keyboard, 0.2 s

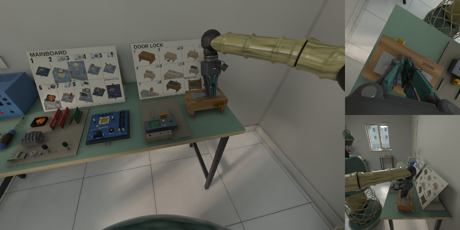R 190 432 643, 10 97 -24, -91 0 -41, 8. Camera 1342, 0 68 74, 100 0 0

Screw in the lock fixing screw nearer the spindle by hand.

> a3 s1 e12 x8
